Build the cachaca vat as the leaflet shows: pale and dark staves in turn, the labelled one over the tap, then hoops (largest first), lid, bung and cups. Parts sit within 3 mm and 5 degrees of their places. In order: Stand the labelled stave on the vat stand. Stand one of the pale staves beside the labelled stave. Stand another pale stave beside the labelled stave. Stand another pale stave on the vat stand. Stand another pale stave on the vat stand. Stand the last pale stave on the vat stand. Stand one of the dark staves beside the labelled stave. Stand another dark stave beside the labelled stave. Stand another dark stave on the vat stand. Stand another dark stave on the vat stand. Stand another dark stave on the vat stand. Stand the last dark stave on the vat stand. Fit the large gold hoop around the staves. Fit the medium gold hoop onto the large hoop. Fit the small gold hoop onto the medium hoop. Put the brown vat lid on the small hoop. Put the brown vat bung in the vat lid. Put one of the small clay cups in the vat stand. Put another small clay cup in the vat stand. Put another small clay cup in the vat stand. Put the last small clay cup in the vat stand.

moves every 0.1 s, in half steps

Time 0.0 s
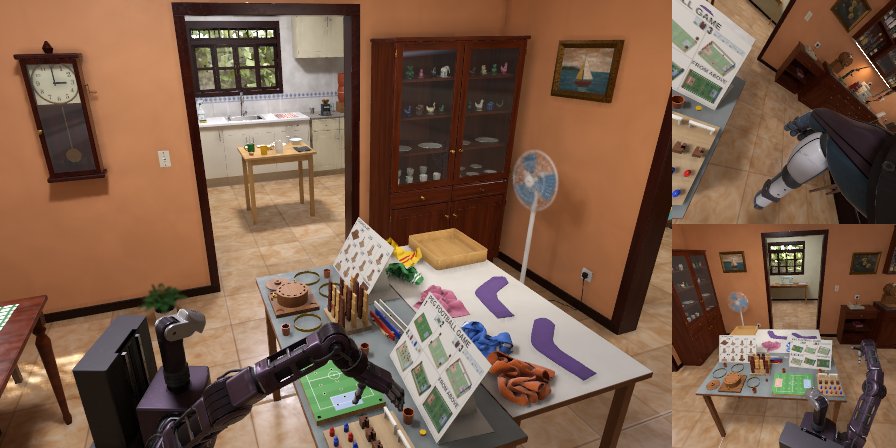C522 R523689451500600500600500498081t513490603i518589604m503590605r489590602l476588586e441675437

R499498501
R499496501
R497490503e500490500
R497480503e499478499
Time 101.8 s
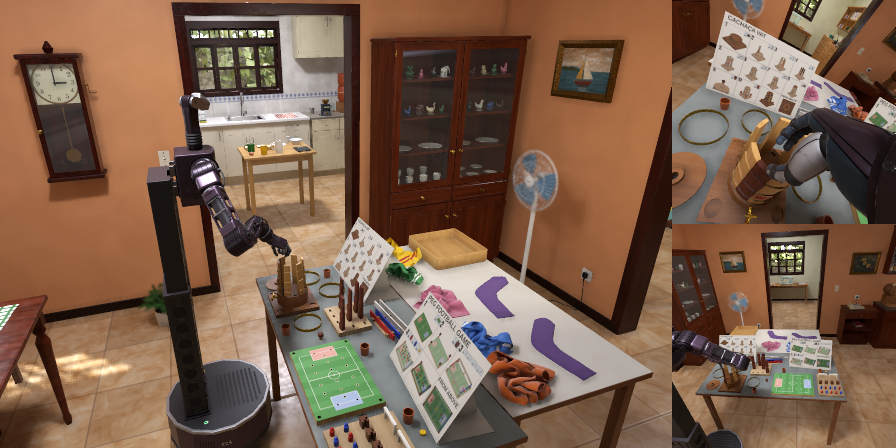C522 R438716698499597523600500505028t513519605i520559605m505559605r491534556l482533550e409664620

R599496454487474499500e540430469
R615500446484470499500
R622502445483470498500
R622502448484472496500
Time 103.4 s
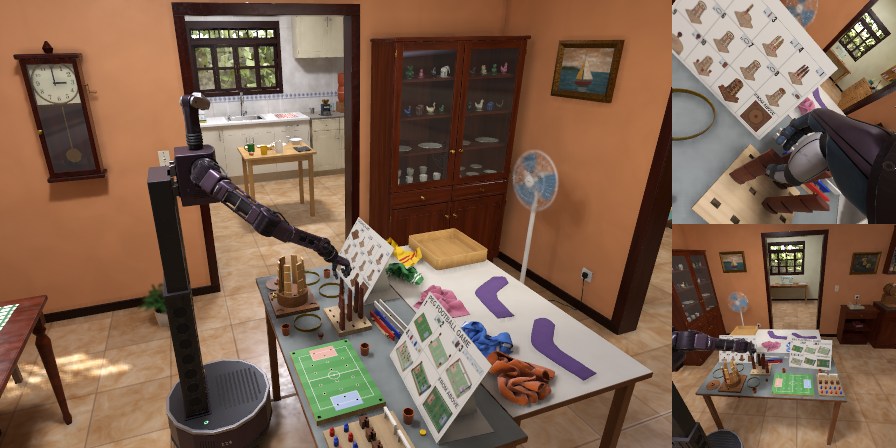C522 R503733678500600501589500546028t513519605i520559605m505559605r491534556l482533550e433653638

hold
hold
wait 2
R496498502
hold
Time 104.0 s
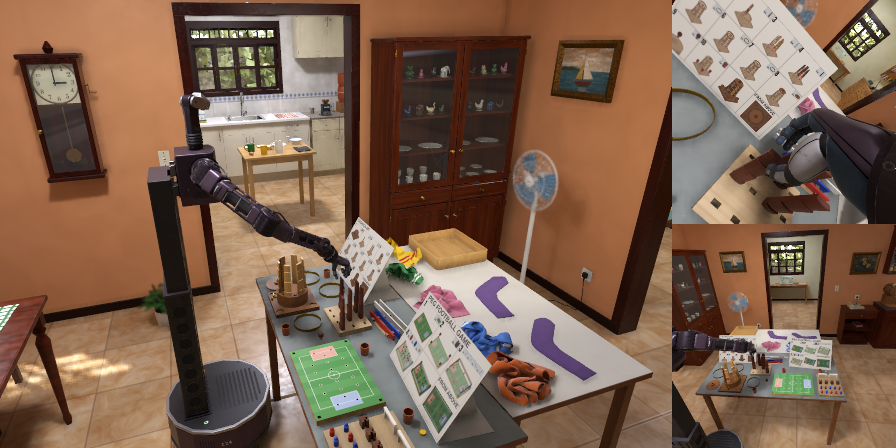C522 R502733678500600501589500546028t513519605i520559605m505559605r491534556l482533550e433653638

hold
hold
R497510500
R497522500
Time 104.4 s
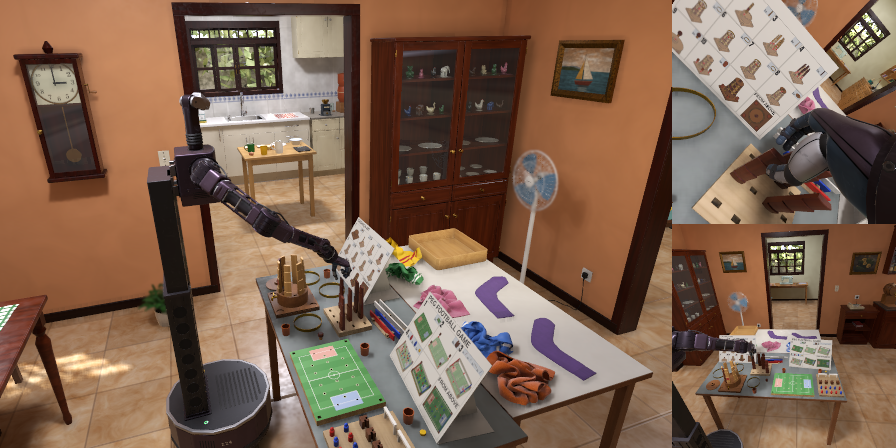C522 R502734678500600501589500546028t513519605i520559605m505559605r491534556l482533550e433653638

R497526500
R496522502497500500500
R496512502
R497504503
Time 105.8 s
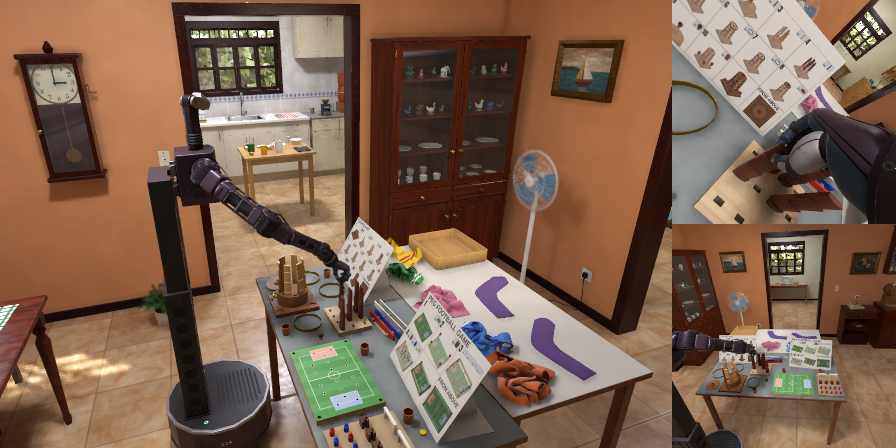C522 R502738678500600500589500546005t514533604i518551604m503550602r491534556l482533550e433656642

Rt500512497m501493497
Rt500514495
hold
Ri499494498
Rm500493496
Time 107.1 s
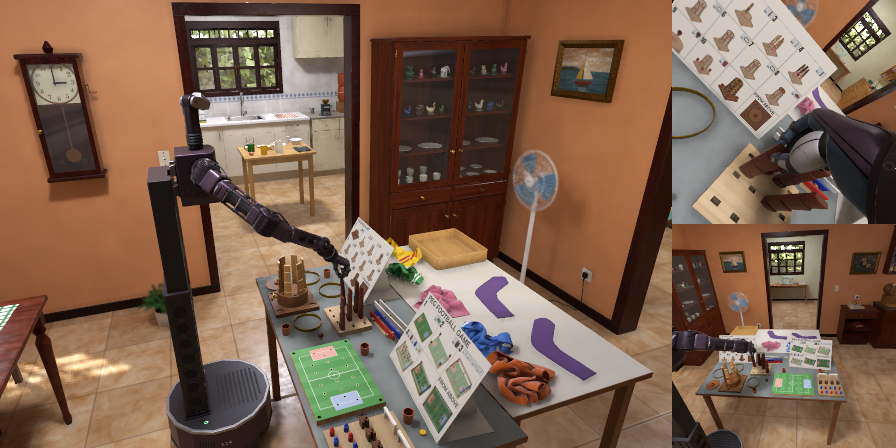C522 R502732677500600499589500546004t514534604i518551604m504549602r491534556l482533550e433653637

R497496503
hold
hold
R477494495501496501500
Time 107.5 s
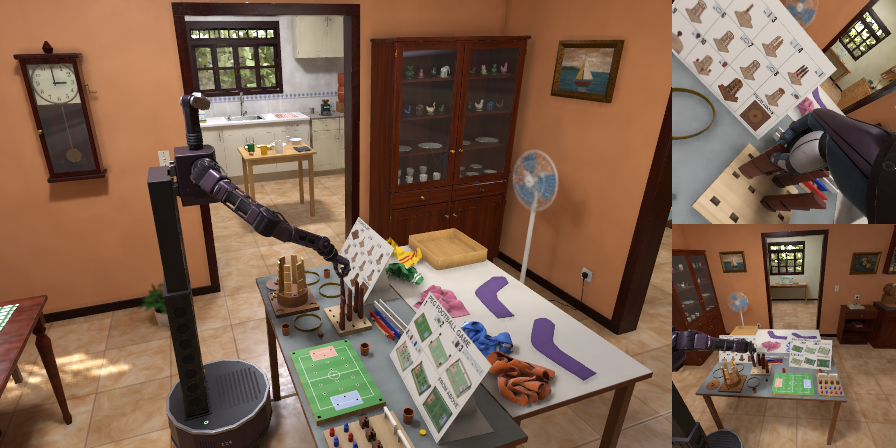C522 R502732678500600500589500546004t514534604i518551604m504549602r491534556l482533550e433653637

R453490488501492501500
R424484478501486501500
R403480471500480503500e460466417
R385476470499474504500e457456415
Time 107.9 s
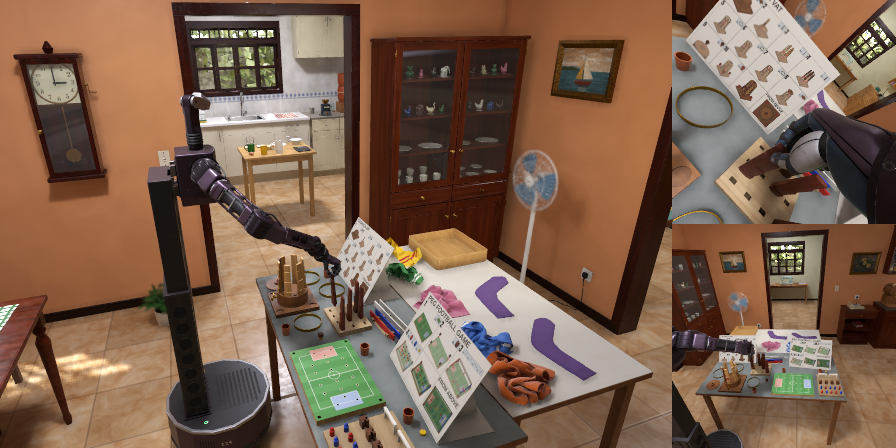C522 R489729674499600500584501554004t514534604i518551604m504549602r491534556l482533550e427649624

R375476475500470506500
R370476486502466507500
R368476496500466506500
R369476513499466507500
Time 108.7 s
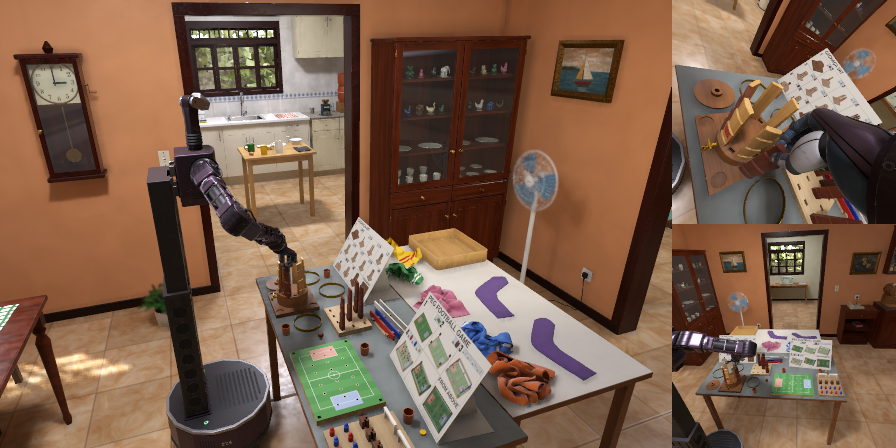C522 R441719676494600497555506583004t514534604i518551604m504549602r491534556l482533550e413638606

R445494547500490503500
R474504539
R498508531
hold
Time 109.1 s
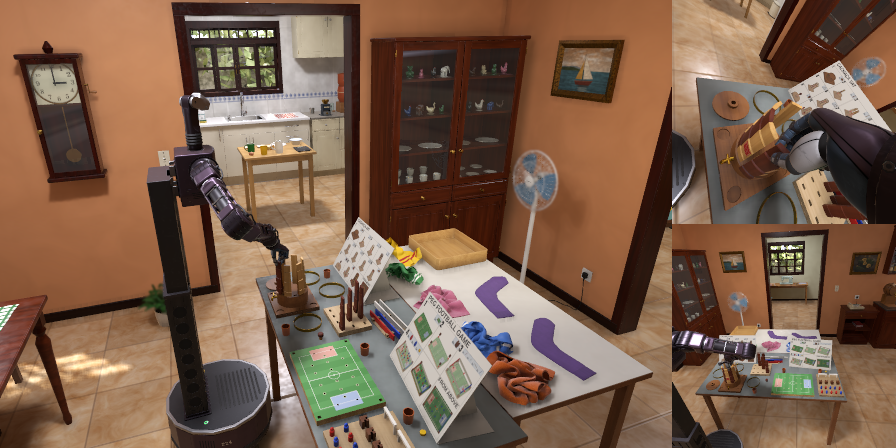C522 R434720684493600497552507585004t514534604i518551604m504549602r491534556l482533550e414642608

R503502508
hold
hold
hold
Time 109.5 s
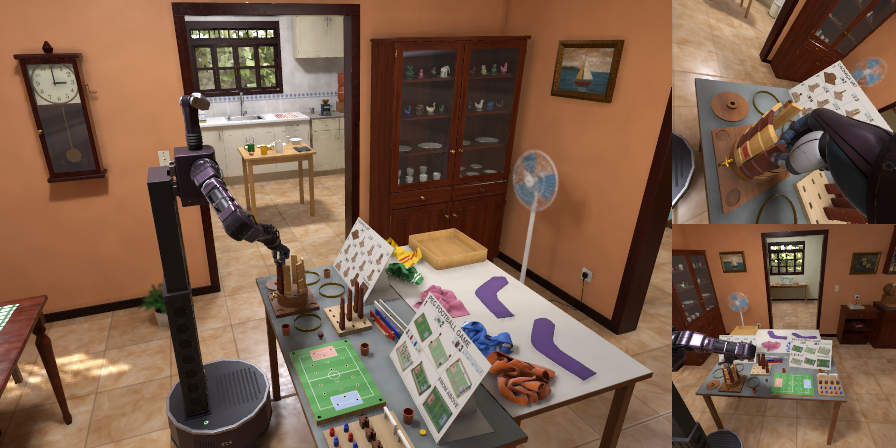C522 R434720685493600497552507585004t514534604i518551604m504549602r491534556l482533550e414643609

hold
hold
R501500501
hold
hold
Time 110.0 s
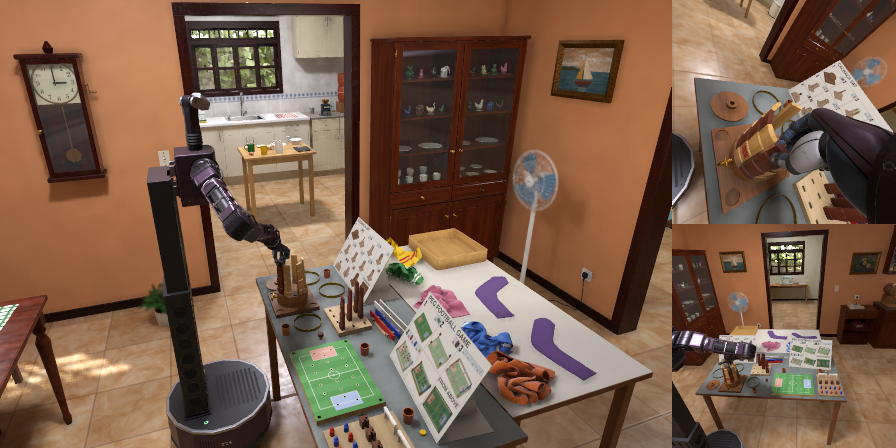C522 R435720685493600497552507585004t514534604i518551604m504549602r491534556l482533550e414643609

R500500503
hold
hold
R500500503
R502500507
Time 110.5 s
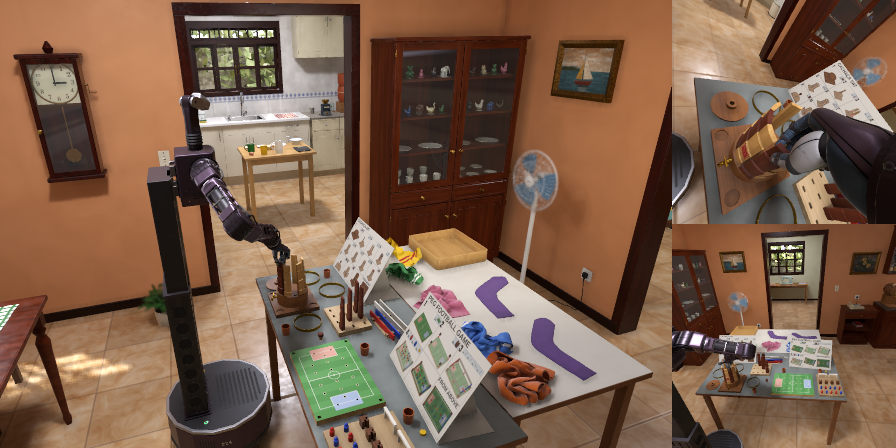C522 R435720685493600497552507585004t514534604i518551604m504549602r491534556l482533550e414643609

R503498508
R503498508
R503500508
R502500507
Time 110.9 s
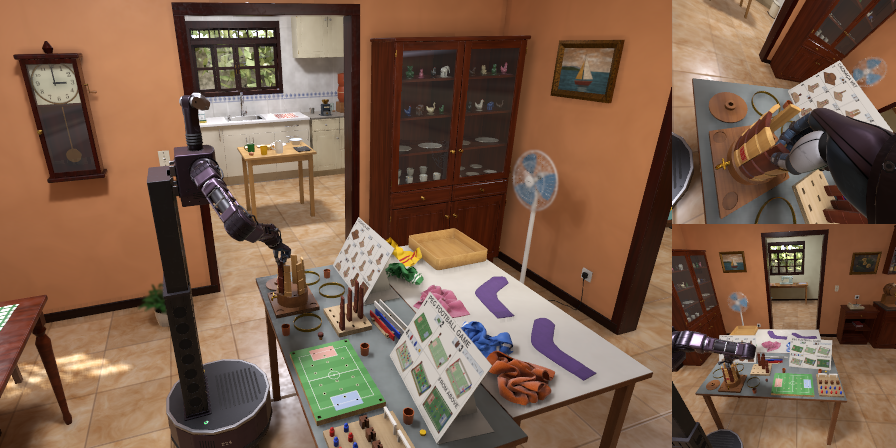C522 R436720687492600497552507585004t514534604i518551604m504549602r491534556l482533550e415644610

R502500504
R502500504
R502502504
R500504503
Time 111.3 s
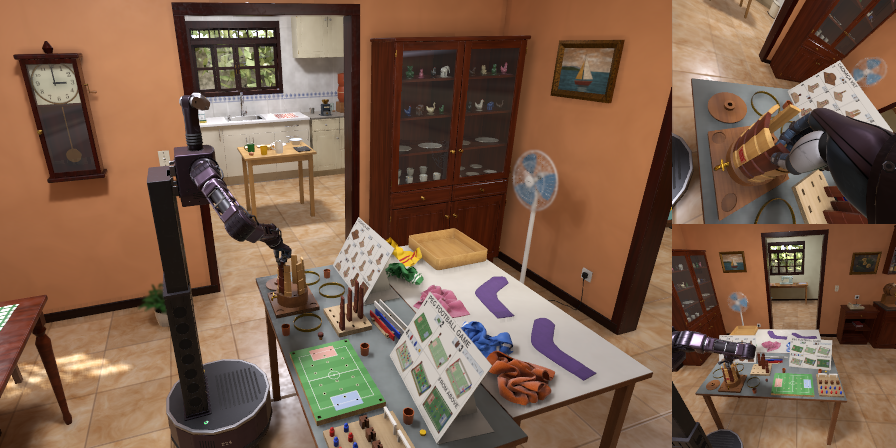C522 R436720687492600497552507585004t514534604i518551604m504549602r491534556l482533550e415644610

R499506501
R499508501
R499508501
R499508501
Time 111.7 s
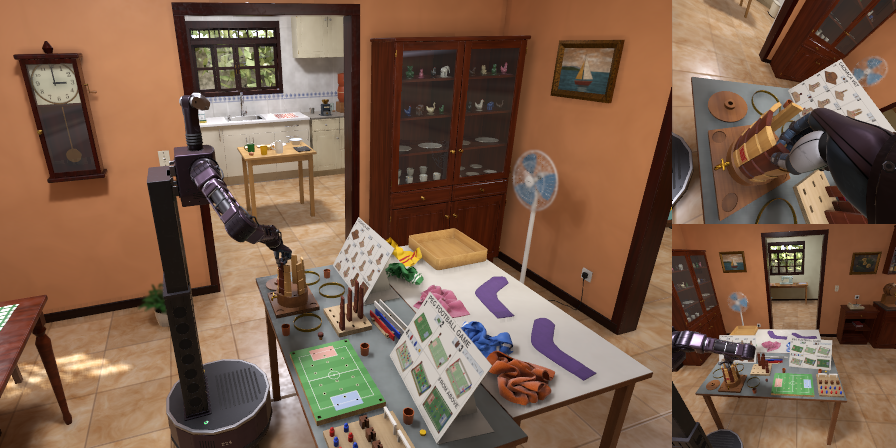C522 R436722687492600497552507585004t514534604i518551604m504549602r491534556l482533550e415645611

R499508504
R499510504
R499510501
R499510501
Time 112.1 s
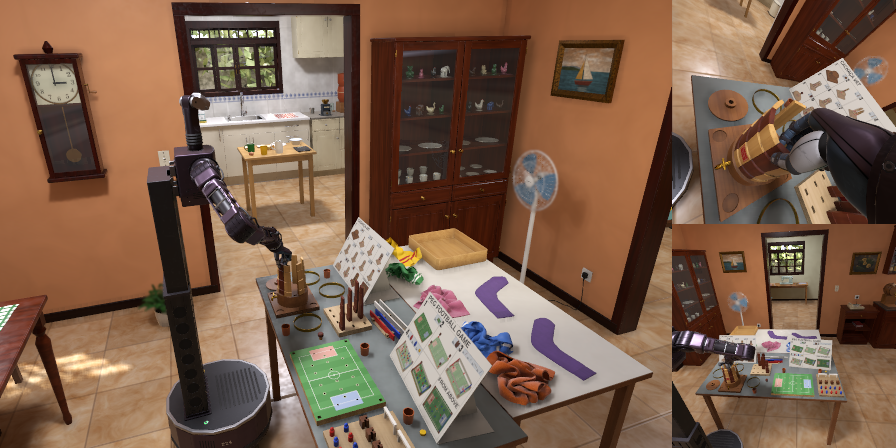C522 R436724687492600497552507585004t514534604i518551604m504549602r491534556l482533550e415647611

R499508501
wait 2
R499500501t500510496i500495498m500495497
Rt500503499i500498499m500498499
Rt500499500i500501500m500501500
R499496501t500497500i500503501m500503501
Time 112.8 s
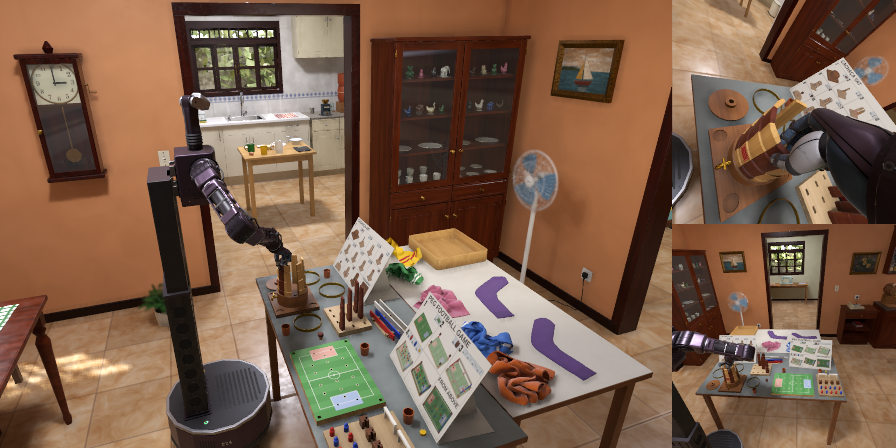C522 R436725687492600497552507585006t515532605i518552604m503550602r491534556l482533550e415647611

R501480499t500496500i500505501m500505501
R504462493500502500500t499486500i500510501m501511502
R512448470500510500500t499489500i501507500m501508502
R521442443501520499500t499492500i501501500m501503502
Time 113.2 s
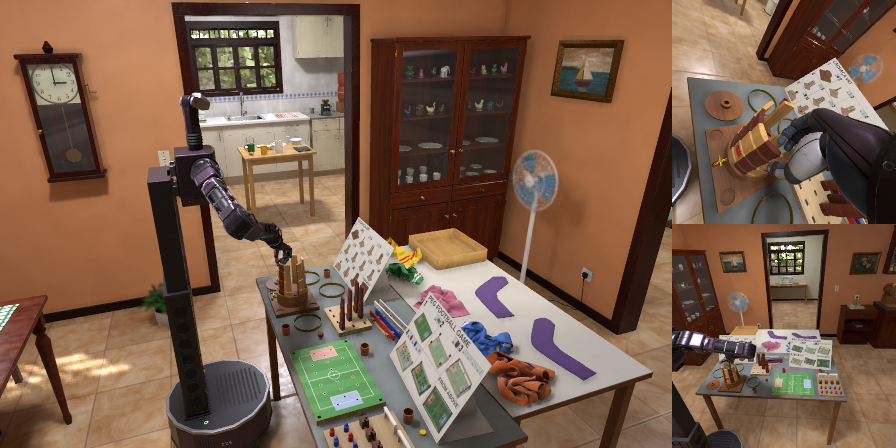C522 R438717683493600497555506583027t514521605i519561605m504559604r491534556l482533550e414642608

R531442419500532497500i501498500m501500501
R536448407500538497500t499499500
R536456413500534497500i501500500
R528464430501526499500
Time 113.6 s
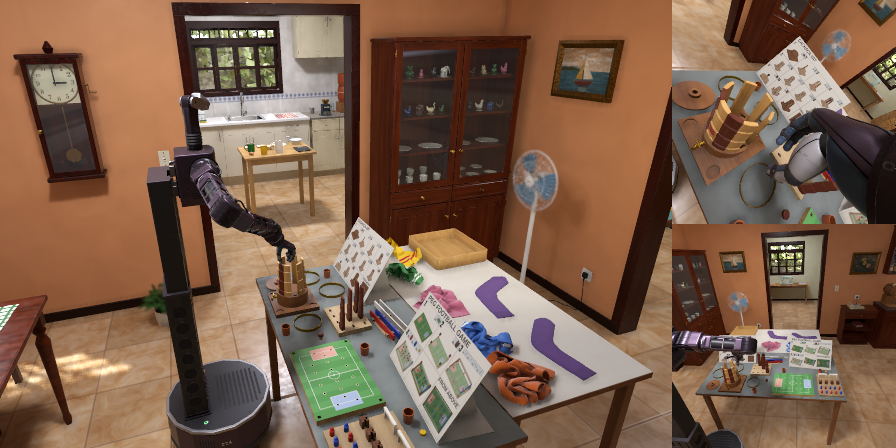C522 R444708667494600499572505569027t513519605i520559605m505559605r491534556l482533550e407627600

R516478460500514500500m500501500
hold
hold
hold
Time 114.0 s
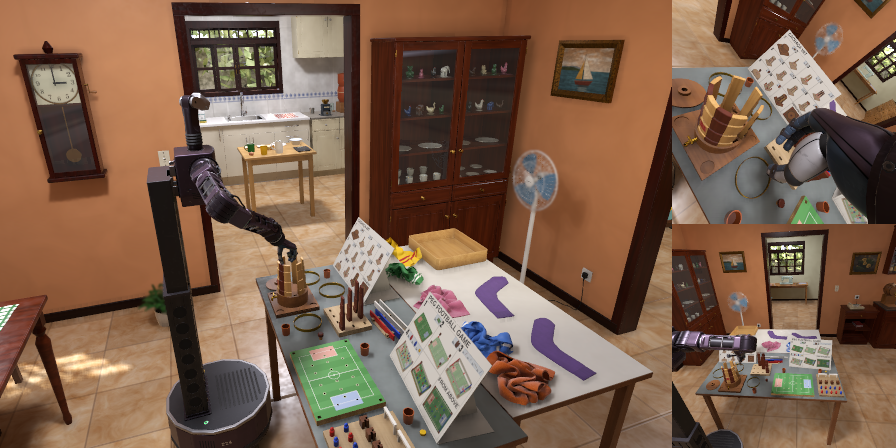C522 R446705662494600500576505565028t513519605i520559605m505560605r491534556l482533550e405622598

hold
B500499503
B499495513
B498490528
B497485543
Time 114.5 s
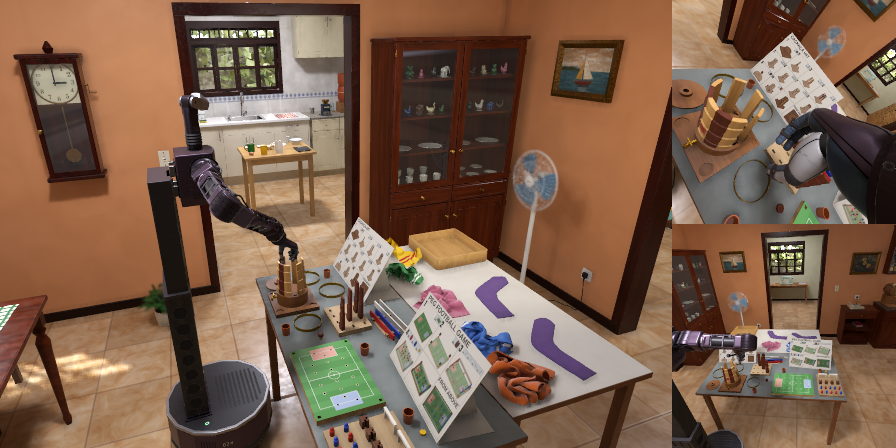C522 R448705664494600499573505568028t513519605i520559605m505560605r491534556l482533550e410622599

B496481554
B496478564
B496475570
B496474574
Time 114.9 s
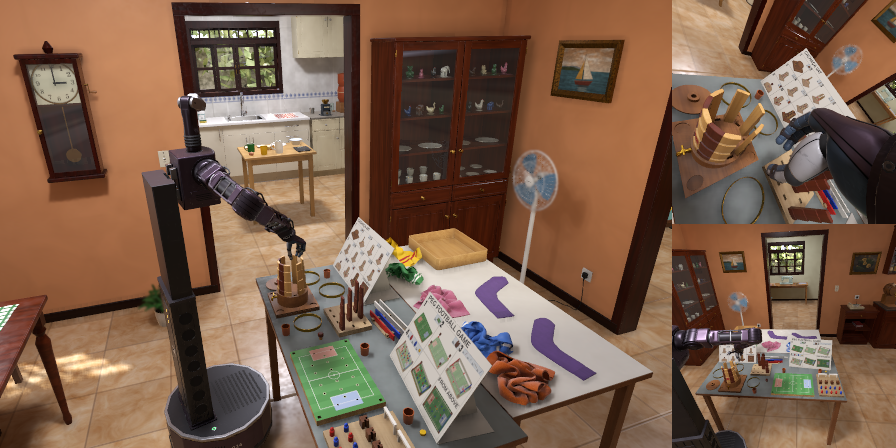C522 R455705674494600498560505580028t513519605i520559605m505560605r491534556l482533550e429622603

B495474573
B496475571
B496477565
B497481554
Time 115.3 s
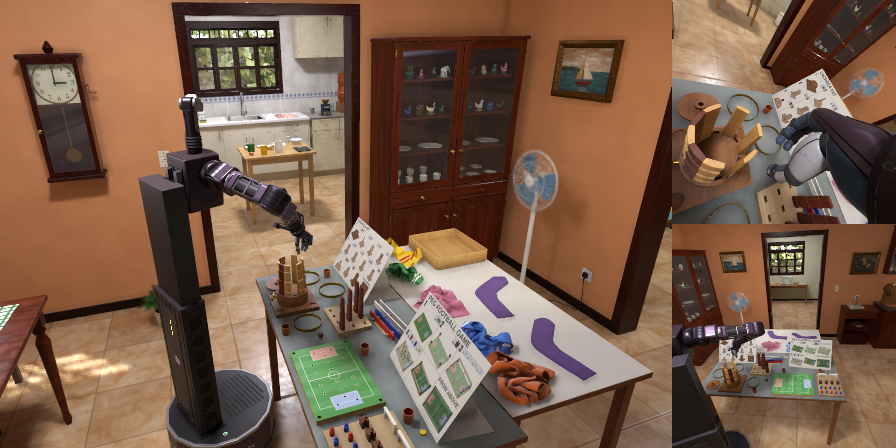C522 R460705687494600497542505591028t513519605i520559605m505560605r491534556l482533550e449622613

B497485543
B498490528
B499496514
hold
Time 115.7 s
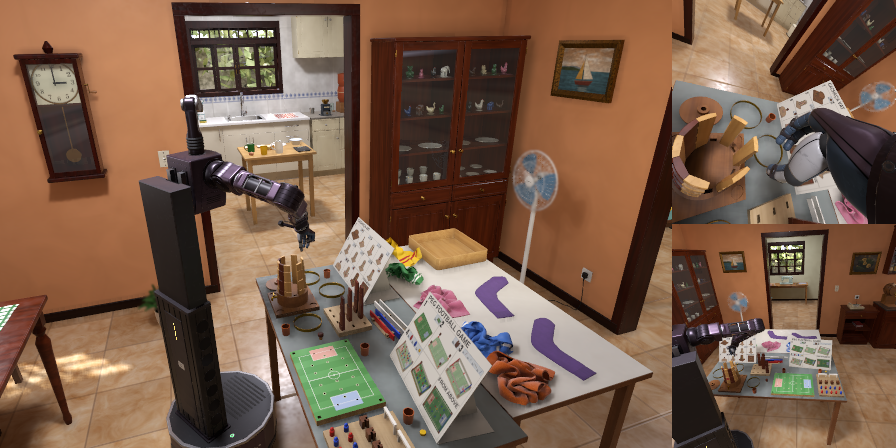C522 R462705694495600497534505594028t513519605i520559605m505560605r491534556l482533550e458623618

hold
hold
hold
R515508487500508500500
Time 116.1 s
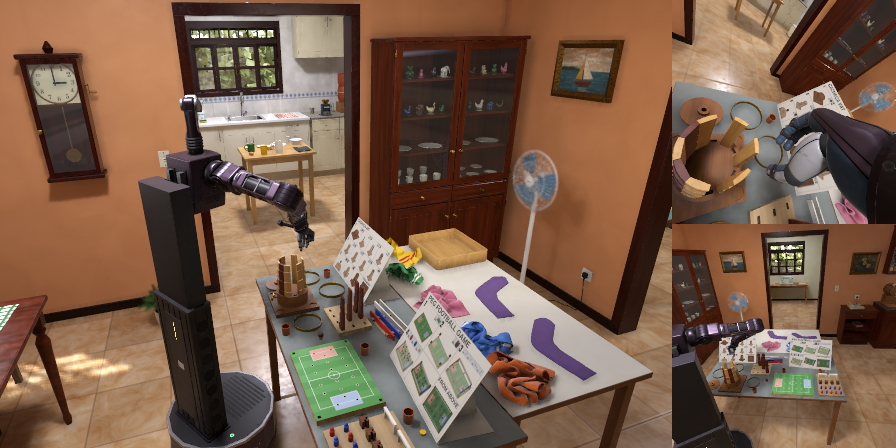C522 R461705694495600497534505594028t513519605i520559605m505560605r491534556l482533550e457622618

R535516472501520499500
R557528455500534497500
R572536442501546496500
R585540431501554496500
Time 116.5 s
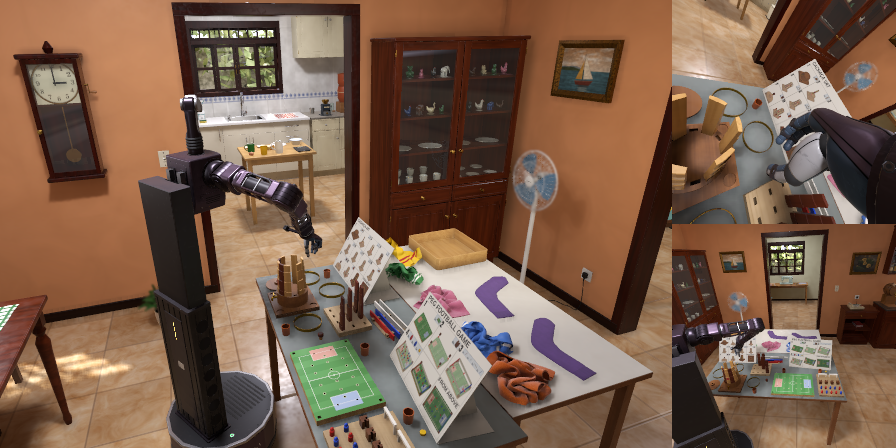C522 R472710686496600498553504585028t513519605i520559605m505560605r491534556l482533550e457621617

R592544427501556496500
R596546426500554494500
R596546426500548494500
R594546424498538496500
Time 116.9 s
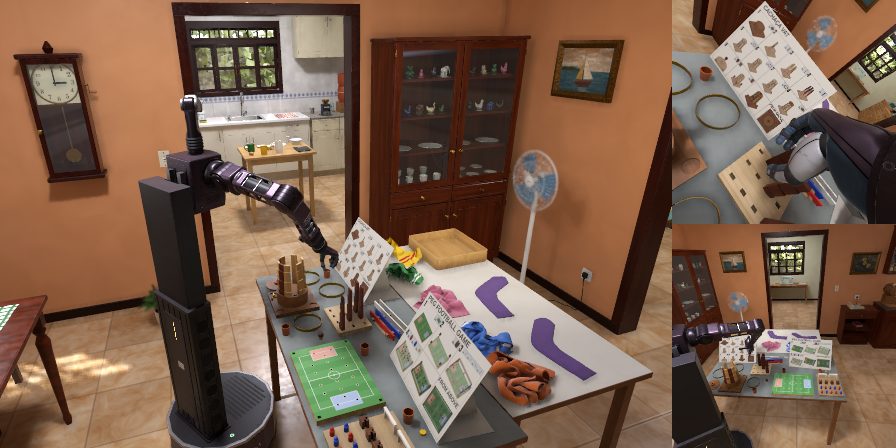C522 R492720670498600500580502560028t513519605i520559605m505560605r491534556l482533550e457624617

R590546429498530496500
R579544437498520496500
R563538452500512497500
R542534468
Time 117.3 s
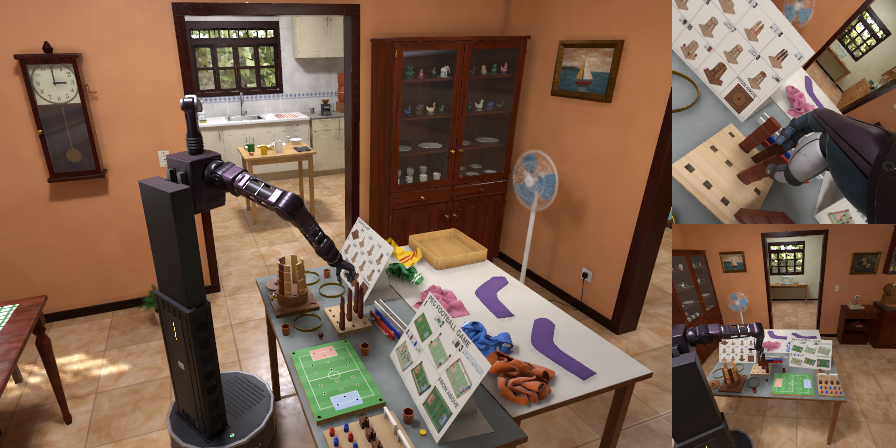C522 R508729657499600500588500547028t513519605i520559605m505560605r491534556l482533550e457631620

R521528484
R507516496
R501506501499502499500
hold
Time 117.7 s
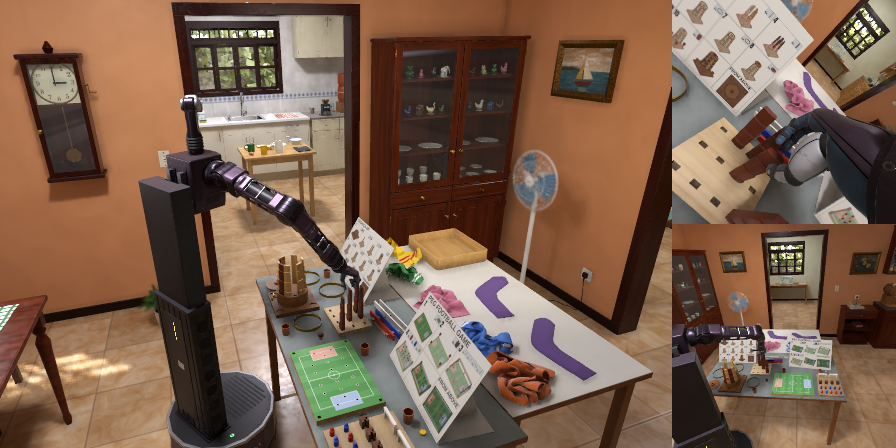C522 R511733655500600500589500546028t513519605i520559605m505560605r491534556l482533550e457636622

hold
hold
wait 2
R500496503
hold
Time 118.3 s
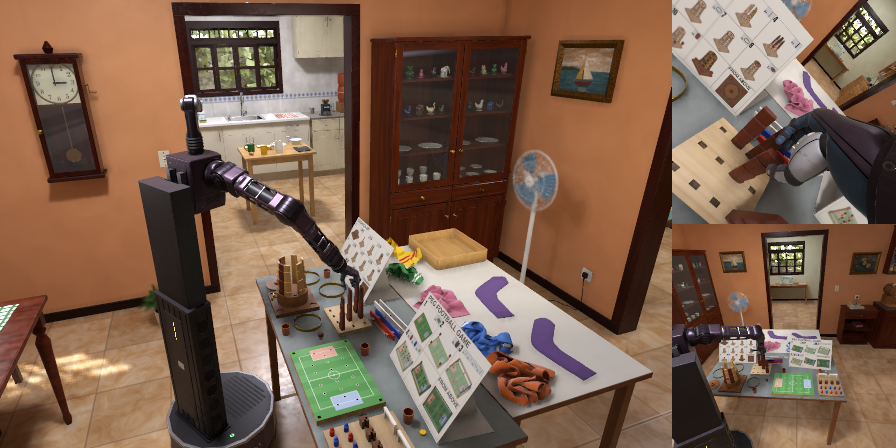C522 R511733655500600500589500545028t513519605i520559605m505560605r491534556l482533550e457636622

hold
hold
R496512502
R493522502
R493528502
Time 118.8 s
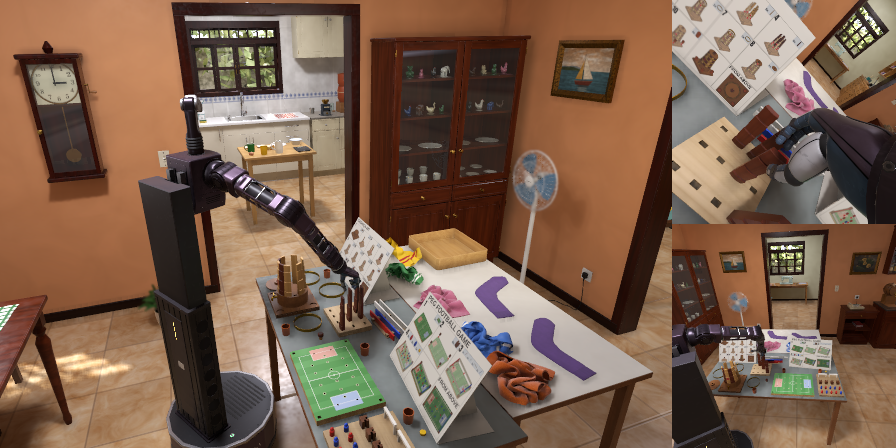C522 R511735655500600500589500545028t513519605i520559605m505560605r491534556l482533550e457638623

R496524502
R499514501
hold
hold
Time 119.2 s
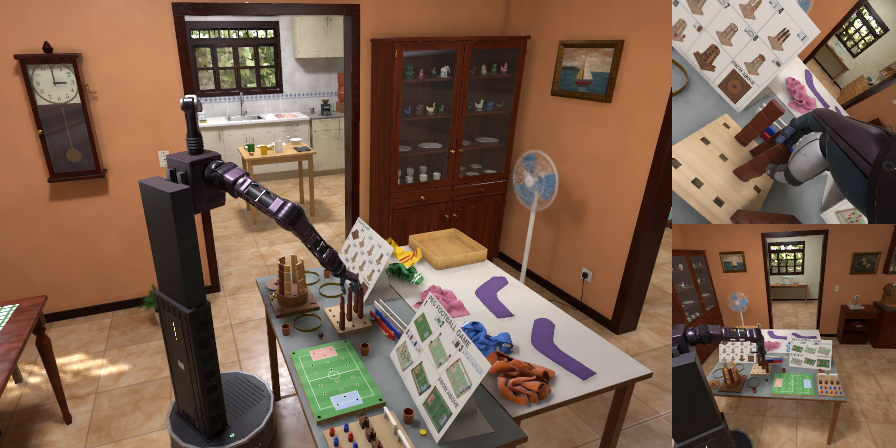C522 R511738655500600500589500545028t513519605i520559605m505560605r491534556l482533550e456641623

hold
Rt500507501i498497501m498496501
Rt501510500i498494499m498493498
Rt501511499i499493498m499493497
Rt502514497i500492498m500493497
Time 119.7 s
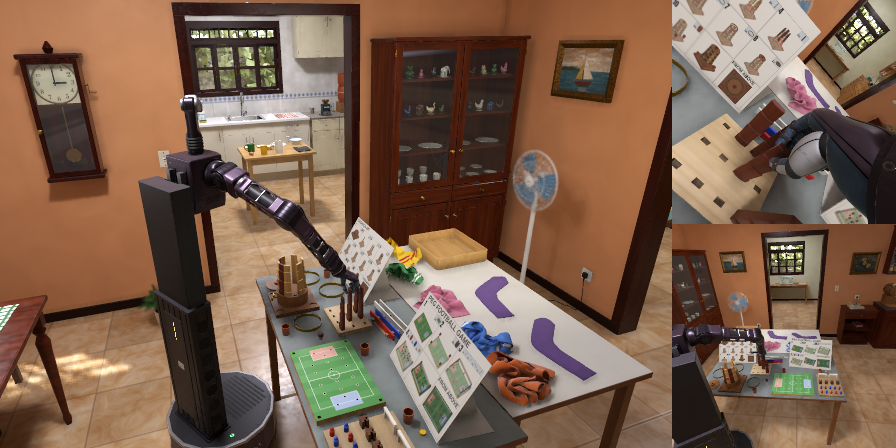C522 R511738655500600500589500545011t514530604i519553604m503553603r491534556l482533550e456641623

Rt502513497i500494499m500494498
Rt502511497i499494499m500495499
Rt501514495i499493498m500494498
Rt501515494
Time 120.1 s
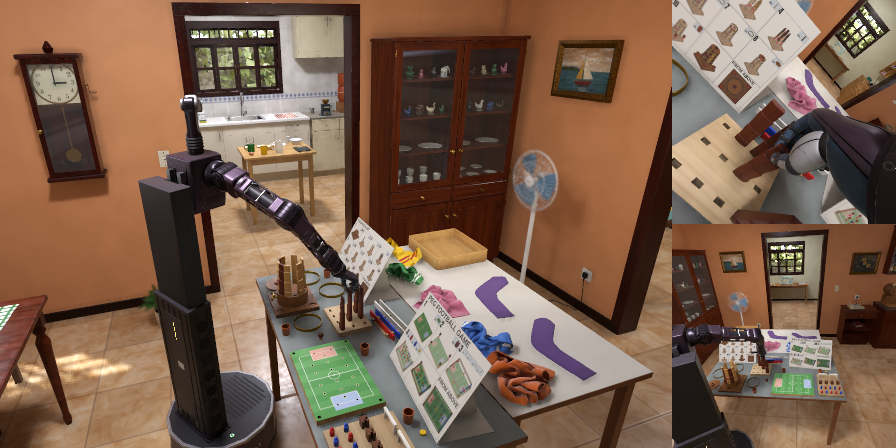C522 R511738655500600500589500545004t515534604i518551604m503550603r491534556l482533550e456641623

hold
Rt500515494
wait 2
R497490503
R499480501
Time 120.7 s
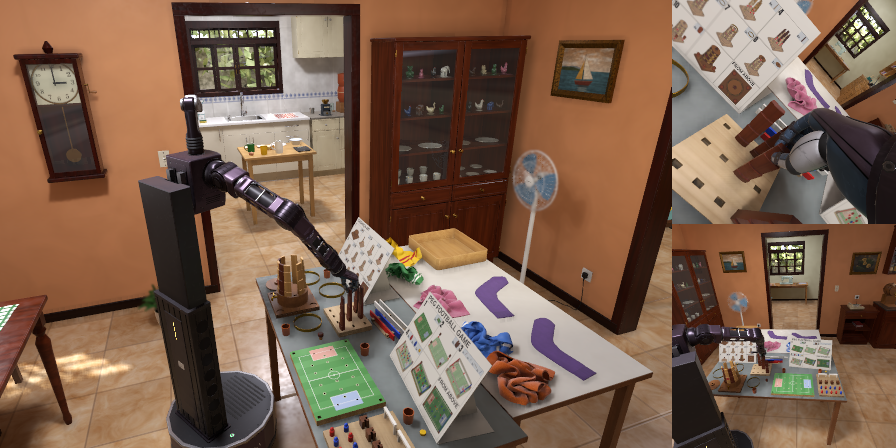C522 R511737656500600500589500545004t514535604i518551604m503550603r491534556l482533550e456641623

R499468501
R499464501
R497474500
hold
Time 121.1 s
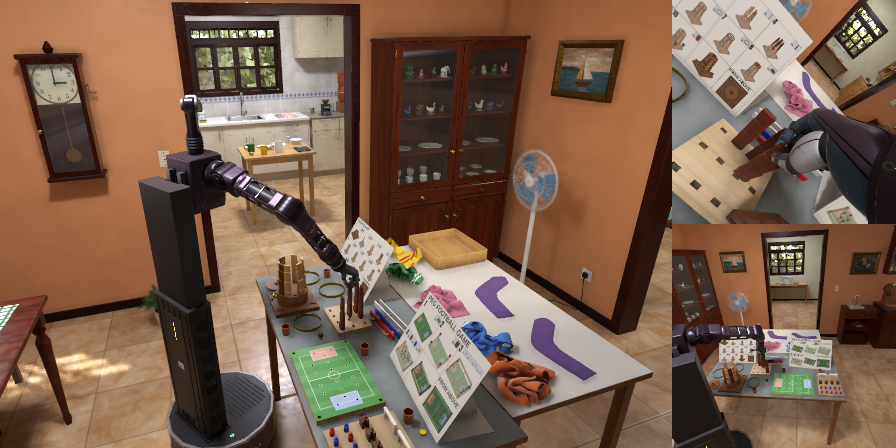C522 R511732655500600500589500545004t514535604i518551604m503550603r491534556l482533550e457635621

hold
R499498501
hold
hold
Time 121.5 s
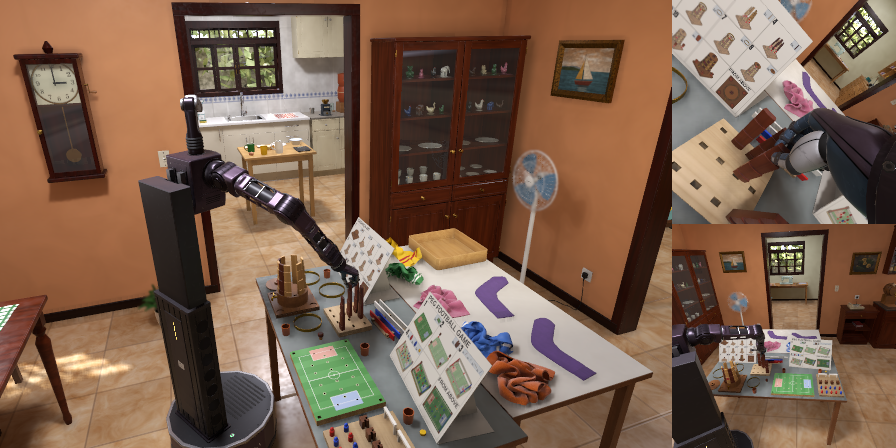C522 R511732655500600500589500545004t514535604i518551604m503550603r491534556l482533550e457635621

R482492516500494500500
R464484532500486500500
R445474549500468500500
R434468561500450500500
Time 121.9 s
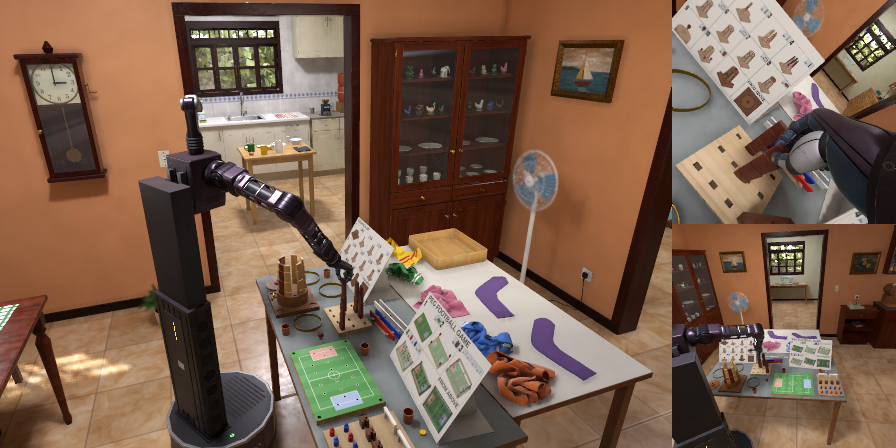C522 R503728662500600500581500558004t514535604i518551604m503550603r491534556l482533550e457632620

R432468562500432500500
R436472558501422501500
R447476549501418501500
R453478544501418501500
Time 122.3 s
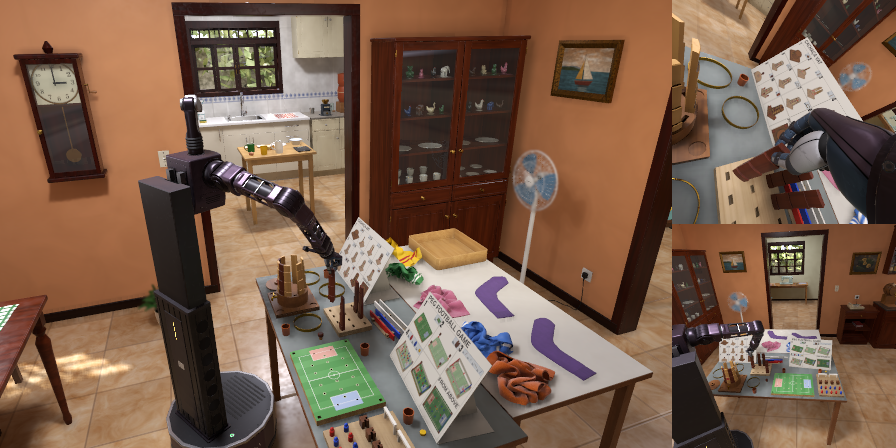C522 R491723673500600501540499592004t514535604i518551604m503550603r491534556l482533550e457627619

R458480538500418500500
R460482536499418501500
R464484535499418501500
R465484533499418501500
